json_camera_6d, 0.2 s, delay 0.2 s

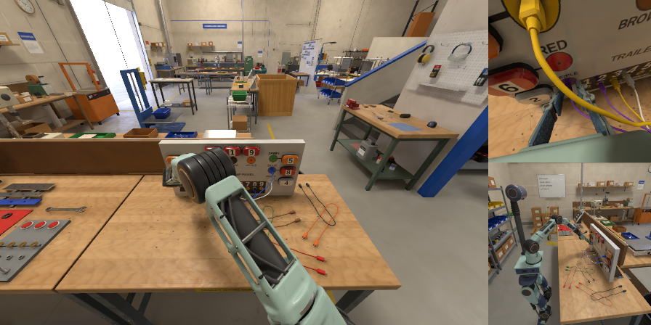R -267 108 891, 2 18 98, 100 -1 -2, 30. Base. Head 0 34. Camera 727, 0 -83 -56
{"arm": {"position": [-0.267, 0.108, 0.891], "rotation": [-0.002, -0.983, 0.182, 1.000, -0.006, -0.019], "gripper": 0.030}, "base": [0.000, 0.000, 0.000], "head": [0.000, 0.595]}

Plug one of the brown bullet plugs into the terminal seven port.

{"arm": {"position": [-0.268, 0.109, 0.892], "rotation": [-0.001, -0.984, 0.181, 1.000, -0.005, -0.020], "gripper": 0.030}, "base": [0.000, 0.000, 0.000], "head": [-0.001, 0.595]}
